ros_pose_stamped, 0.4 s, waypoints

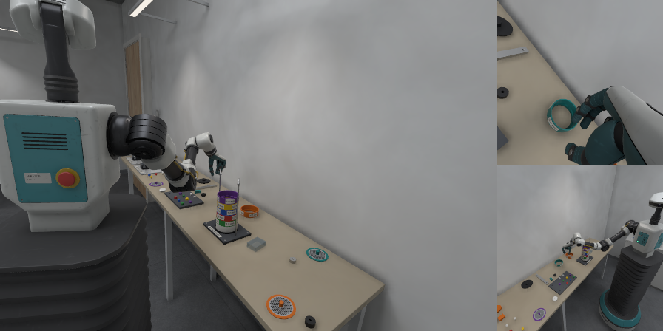R 619 -413 207, 0 0 -100, 72 -69 0, 28, tips 15 25 124, 24 68 126, 6 69 125, -10 40 66, -21 39 60. Base. Camera -674 -328 609, 94 -20 -26, -19 -98 7
pose: {position: {x: 0.6186, y: -0.4134, z: 0.2073}, orientation: {x: 0.920, y: 0.391, z: -0.001, w: 0.001}}
gripper: {position: 0.0283}
thumb: {thumb_x: 0.0152, thumb_y: 0.0251, thumb_z: 0.1242}
index: {index_x: 0.0239, index_y: 0.0681, index_z: 0.1255}
middle: {middle_x: 0.0060, middle_y: 0.0686, middle_z: 0.1250}
ring: {ring_x: -0.0097, ring_y: 0.0398, ring_z: 0.0661}
little: {little_x: -0.0214, little_y: 0.0391, little_z: 0.0599}
base: {forward: 0.0000, left: 0.0000, turn_left: 0.000}

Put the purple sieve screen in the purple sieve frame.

pose: {position: {x: 0.6186, y: -0.4124, z: 0.2078}, orientation: {x: 0.920, y: 0.391, z: 0.000, w: 0.003}}
gripper: {position: 0.0287}
thumb: {thumb_x: 0.0151, thumb_y: 0.0242, thumb_z: 0.1244}
index: {index_x: 0.0235, index_y: 0.0683, index_z: 0.1247}
middle: {middle_x: 0.0060, middle_y: 0.0680, middle_z: 0.1253}
ring: {ring_x: -0.0095, ring_y: 0.0399, ring_z: 0.0660}
little: {little_x: -0.0213, little_y: 0.0391, little_z: 0.0600}
base: {forward: 0.0805, left: 0.0460, turn_left: 0.044}
